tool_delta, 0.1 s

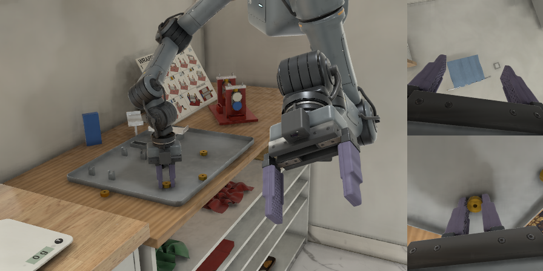R -135 629 1282, 0 100 0, 99 0 13, 25. L 120 291 524, -11 54 -84, 81 -44 -39, 94. Base. Camera 1499, -1 35 94, 100 4 0

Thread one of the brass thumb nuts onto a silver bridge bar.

R500500497500500500476 L500500500 B500500500
